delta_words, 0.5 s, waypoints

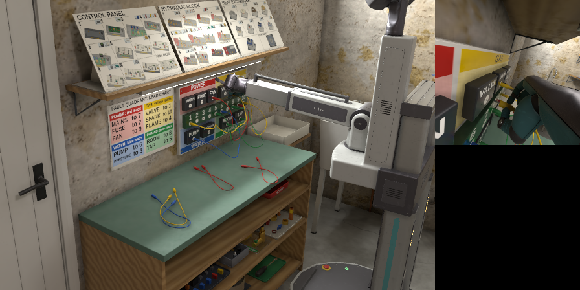R 97 710 2515, -18 84 51, 57 -34 75, 0, tips 19 35 105, 19 58 104, 7 32 71, -8 29 65, -17 31 57. Base. Camera 1027, 1 37 93, 100 -2 0

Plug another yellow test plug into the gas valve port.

R left 10 away 6 tipnear 2 cw 1 tipright 2t500502498i501495497m500501505r499500503l500500506 B500500500
